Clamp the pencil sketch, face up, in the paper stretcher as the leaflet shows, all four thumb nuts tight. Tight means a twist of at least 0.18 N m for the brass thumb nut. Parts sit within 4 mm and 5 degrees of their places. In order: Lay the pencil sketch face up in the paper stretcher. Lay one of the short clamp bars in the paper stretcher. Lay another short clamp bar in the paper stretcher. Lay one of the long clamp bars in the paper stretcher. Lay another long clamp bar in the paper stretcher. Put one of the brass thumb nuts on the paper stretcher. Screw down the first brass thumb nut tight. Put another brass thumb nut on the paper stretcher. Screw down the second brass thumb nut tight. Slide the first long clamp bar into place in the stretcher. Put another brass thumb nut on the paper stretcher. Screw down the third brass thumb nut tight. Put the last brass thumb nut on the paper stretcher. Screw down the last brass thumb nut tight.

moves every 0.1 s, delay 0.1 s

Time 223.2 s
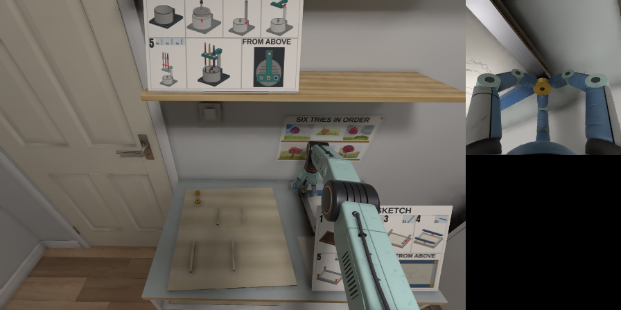C538 R585682406500600500468500595020t500481632i515509631m484508632e569595324

R499500499500552500500
R499500500501552500500
R499501500501551501500
R499500500500551501500
R499500500500552501500
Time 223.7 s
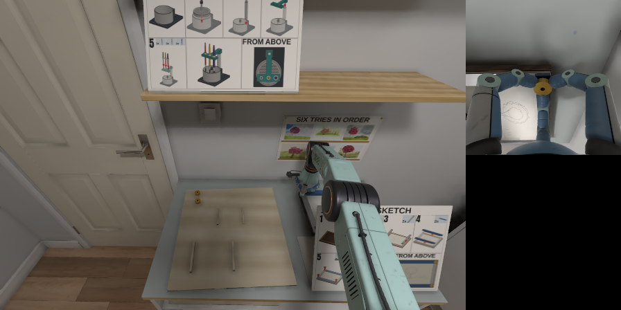C538 R586682406500600500560500580020t500481632i515509632m484509632e569595324

R499501500500551500500
R499500500501551500500
R499501500501548500500t500505498i494496497m506495496
R499501500500529500500t500502499i498498499m502498499
R499500500500511500500t500499500i501500500m499500500
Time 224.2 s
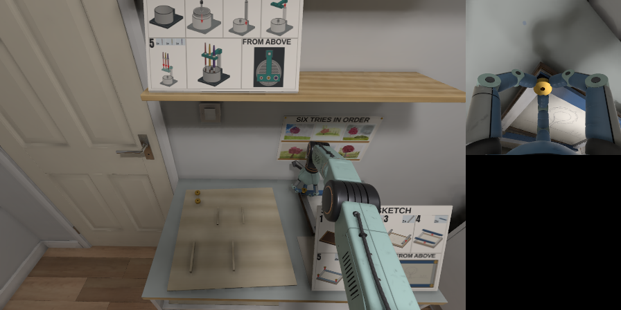C538 R586682406500600500600500502021t500481632i516509632m484509632e569595324

R499501500500502500500t500497500i502501500m497501500
R499501500t500495500i503502500m496502500
hold
Rt500498500
Ri501501500
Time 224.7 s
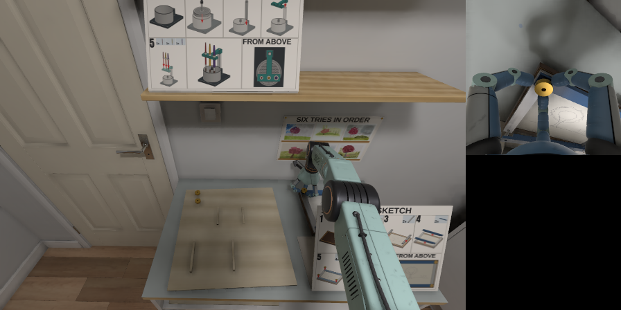C538 R586682406500600500600500497030t500476632i519511632m480511632e569595324

R500500500500496500500i501501500m499501500
R500500500500478500500i501501500
R500499500500460500500t500500501m499501501
R500499500500451500500i501500500
R500499500500449500500
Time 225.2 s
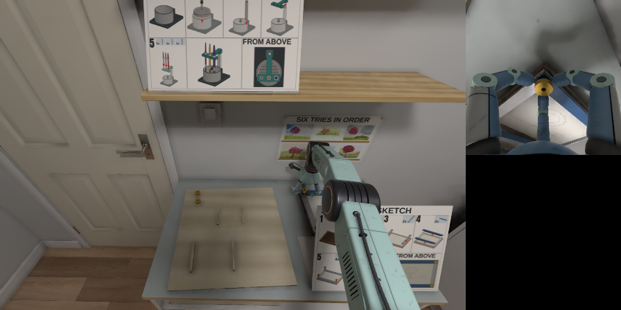C538 R586682406500600500593500538032t500476632i520512632m479512632e569595324

R500500500500449499500
R500500500500449499500
R500499500499448500500
R500499500499448500500
R500500500500449500500
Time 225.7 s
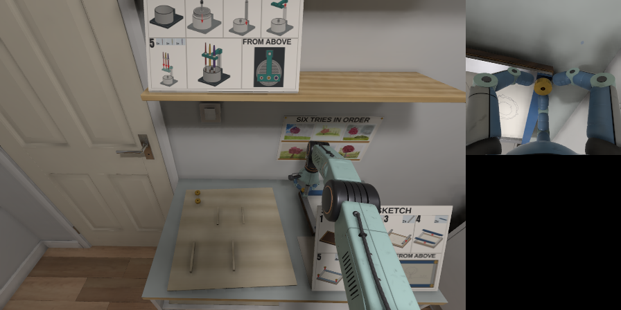C538 R586682406500600500521500598032t500476633i521512632m479512633e569595324

R499499500500449499500
R500499500500449499500
R500500500500449500500
R500500500500449500500
R500500500500448499500
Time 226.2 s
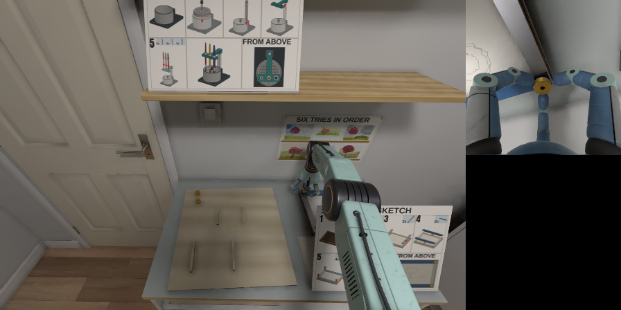C538 R585682406500600500431500573032t500476633i521512632m479512633e569594324

R500500500500449499500
R500500499499449500500
R500500499499449500500
R500500500500449499500
R500500500500448499500
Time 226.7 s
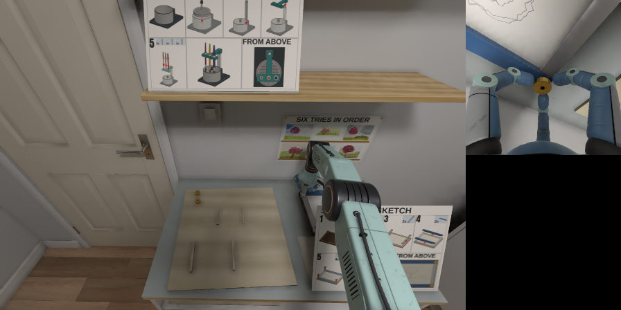C538 R585682406500600500401500485032t500476633i521512632m479512633e569594324

R500500500500449500500
R500500500500449500500
R500500500500452500500
R500500500500471500500
R500500500500489500500
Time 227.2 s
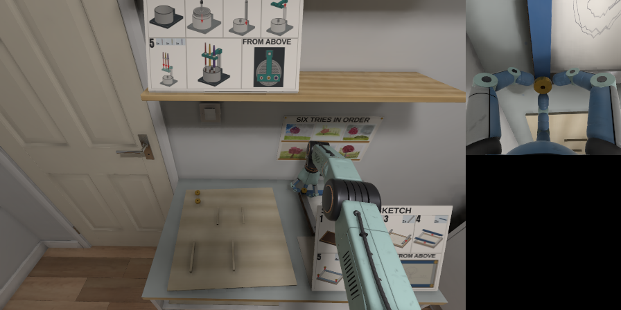C538 R585682406500600500453500412032t500476633i521512632m479512633e569594324

hold
Rt500505500i496498500m505497500
hold
Rt500505500i496498500
Rt500500499i499500499m501499499
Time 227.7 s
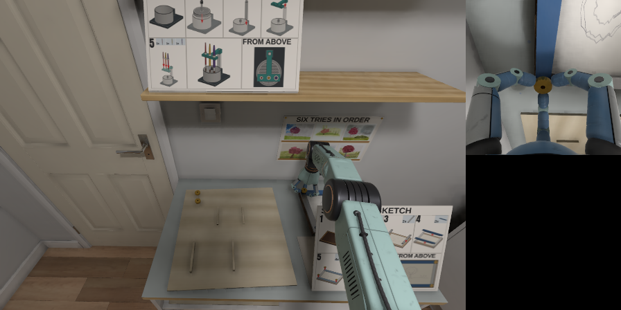C538 R585682406500600500455500411025t500479633i518511633m483510633e569594324

Rt500502497i497498497m503498497
Rt500504496i494496495m506497495
Rm506497496
Rt500506498i494496498m506497497
Ri494497498
hold
Rm506497497
R500500500500504500500t500505497i494496496
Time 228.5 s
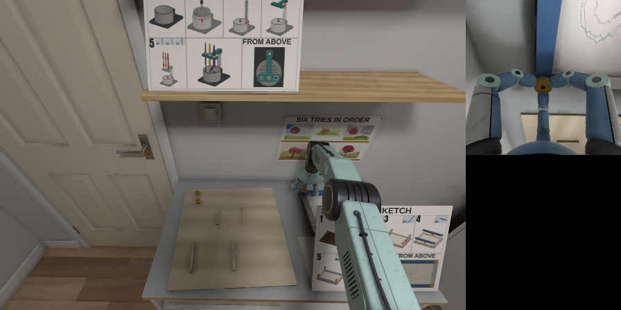C538 R585682406500600500454500411021t500480632i516509632m485509631e569594324

R500500500500522500500
R500500500500541500500
R500500500500550500500i493496496m506496496
R500500499500550500500t500506496i492496495m507495495
R500500499500551500500t500507496i491495495m508495495
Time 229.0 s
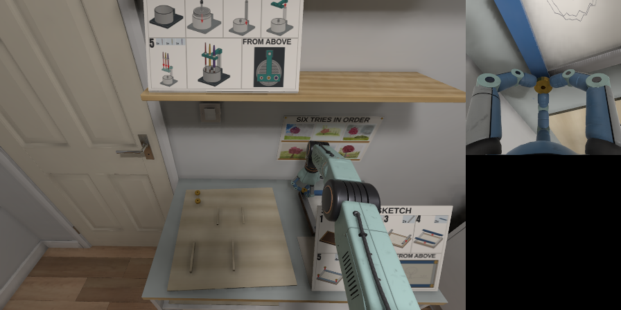C538 R585682406500600500417500445021t500480632i516509631m485509631e569594324

R500500500500551500500i492495495
R500500500501552500500m509496494
R500500499501552501500
R499500499500551501500
R499500499500551500500
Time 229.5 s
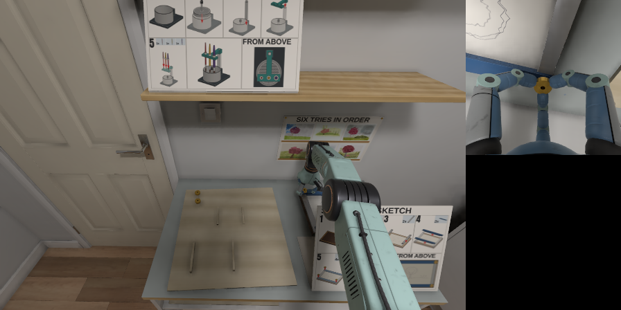C538 R586682406500600500411500546021t500481632i515509631m484508631e569594324

R499500499500551500500
R499499499500551501500
R499499500500552501500
R499500500500552500500
R499500500501551500500
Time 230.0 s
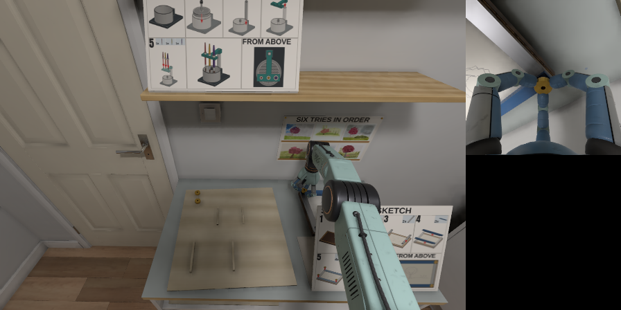C538 R586682406500600500478500598020t500481632i515509631m485508631e569595324

R499499500501551500500
R499499500500551500500
R499500500500551500500
R499500500501551500500
R499499500501552501500
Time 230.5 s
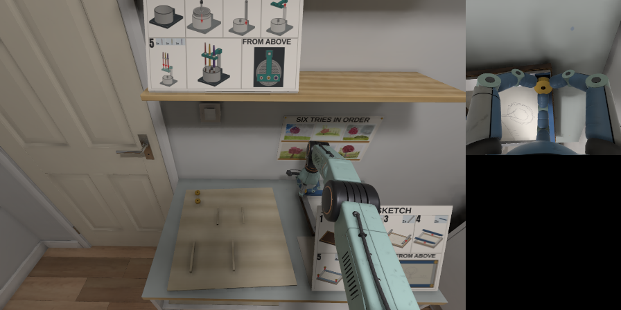C538 R586682406500600500575500567020t500481632i516510631m485508631e569594324

R499499500500551501500
R499500501500548500500t500505498i494495497m507496496
R499500501500530500500t500502499i498498499m502498499
Rt500499500i501500500m499500500
Rt500497500i503501500m497501500
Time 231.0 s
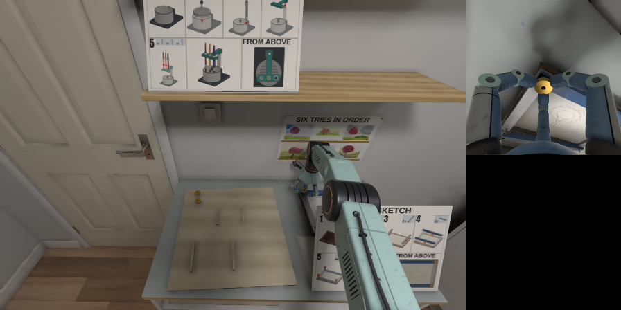C538 R586682406500600500600500499021t500481632i516510632m484509632e570595324

R500500500500500499500t500496500i503502500m497502500
R500500500
hold
Rt500499500i501501500m498501500
R500500500500496500500i502500500
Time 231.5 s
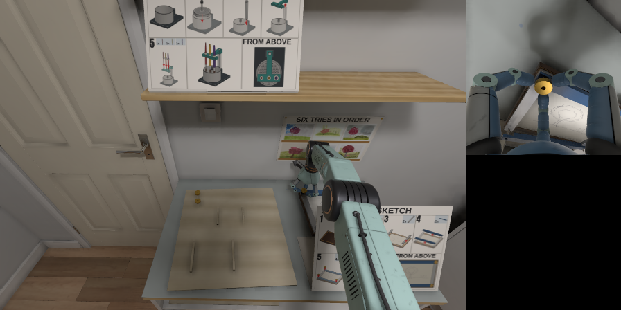C538 R586682406500600500600500497029t500477632i519512632m481511632e569595324

R500500500500478500500
R500500500500459500500
R500500500500451500500i501500501m499501501
R500500500500449500500
R500500501500448500500
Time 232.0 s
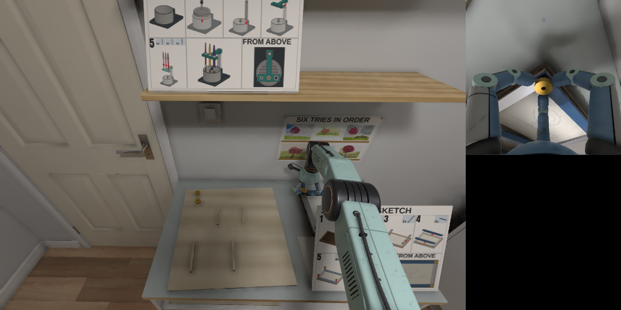C538 R586682406500600500584500555032t500476632i521512632m479512632e569594324

R500499501500449500500
R500500500499449500500
R500500500499448499500
R499500500500449499500
R499500500500449500500
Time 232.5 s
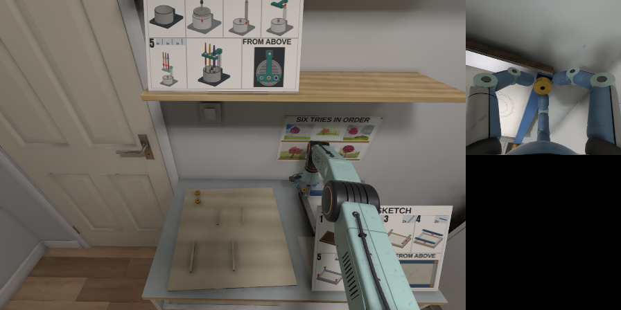C538 R586682406500600500512500599033t500476632i522512633m479512633e569595324

R500500499500449500500
R500500499500449500500
R500499500500449499500
R500500500500448499500
R500500500499449500500
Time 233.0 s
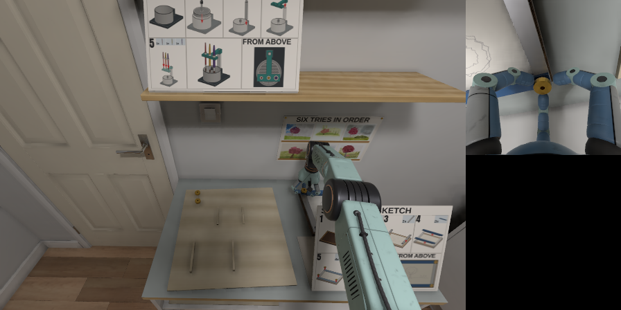C538 R585682406500600500425500566033t500476632i522512633m479512633e569594324

R500500500499449500500
R500500500500449499500
R500500500500449499500
R500500500500448500500
R500500500500449500500
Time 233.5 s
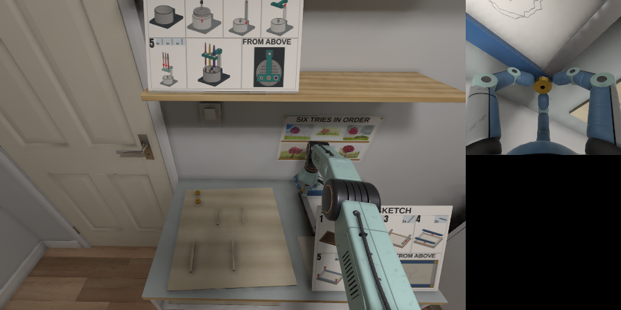C538 R585682406500600500403500476033t500476632i522512633m479512633e569594324

R500500500500449500500
R500500500500453500500
R500500500500471499500
R500500500500489499500
R500500500500498500500
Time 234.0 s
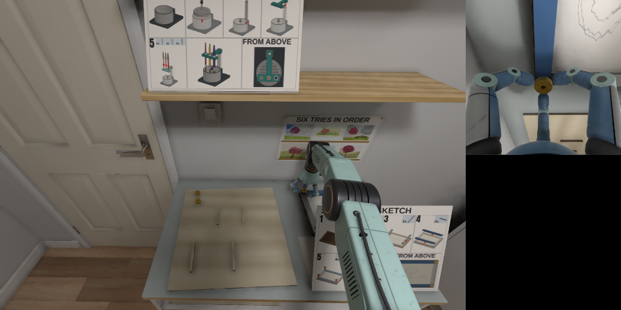C538 R585682406500600500453500412033t500476632i522512633m479512633e569594324

Rt500505501i495498500m505497500
hold
Ri495498499
Rt500500499i498499499m502499499
Rt500502497i495497496m504497496
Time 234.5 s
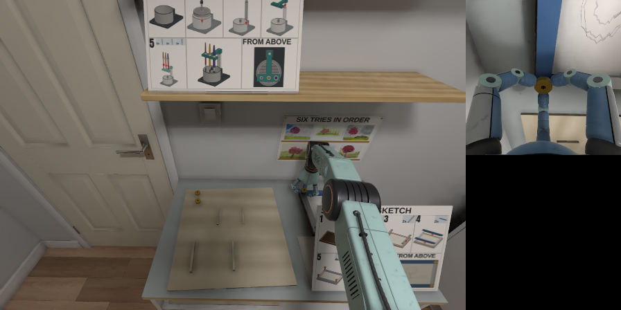C538 R585682406500600500454500411024t500480633i518510633m483510633e569594324

Rt500505496i492495494m508496494
Rt500506496i491495494m508495494
Rt500506497i492495495m508496496
Rt500504498i494496497m505497498
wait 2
Rm505496497
hold
R500499500500512500500
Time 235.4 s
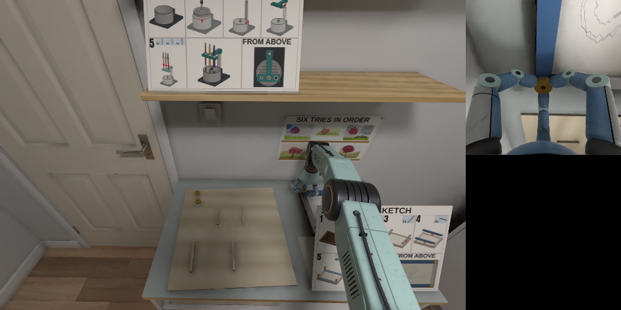C538 R585682406500600500454500411021t500481632i516510632m485509632e569594324

R500499500500532500500
R500500500500546500500
R500500500500550500500t500505498i493495496
R500499500500551500500t500506497i492495495m506495495
R500499500501552500500i491494494m507494495
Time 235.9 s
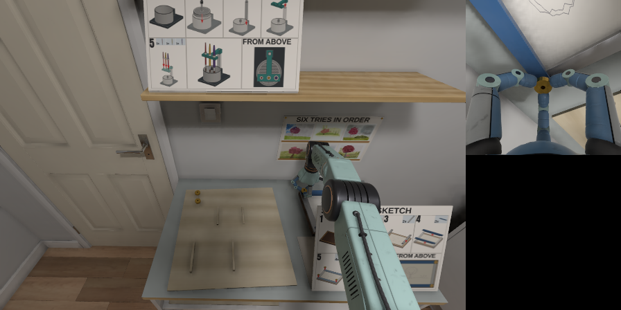C538 R585682406500600500408500461021t500481632i516509632m485509632e569594324

R500500500501552501500t500507496m508494495
R500499500500551501500m507495495
R500499500500551500500t500506497i492495495
R500500500500552500500
R500499500500551501500i493495495m506495496
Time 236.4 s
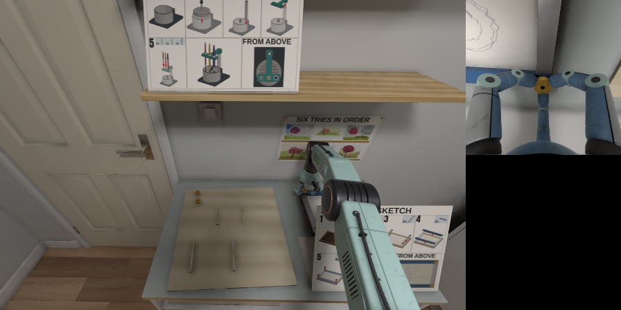C538 R585682406501600500416500554020t500481632i516509632m485509632e569594324

R500500500500551501500
R500500499500552500500
R499499499500552500500t500505497i494496496
R499499499501552500500
R499500500501551500500
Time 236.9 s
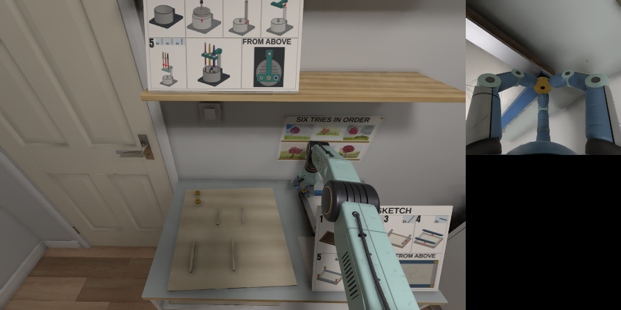C538 R586682406500600500497500600021t500481632i516509632m484509632e569595324

R499500500500551501500m506495496
R499499500500551501500
R499500500500551500500i494495496
R499500500501552500500
R499499500501551500500
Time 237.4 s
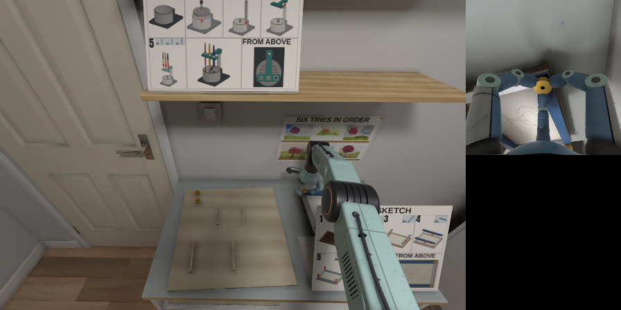C538 R586682406500600500581500559021t500481632i516509632m484509632e569596324

R499499500500551500500
R499500500500540500500t500503499i497497498m503497498
R499500500500519500500t500500499i499500500m501500500
Rt500498500i502501500m498501500
Rt500496500i503502500m496502500
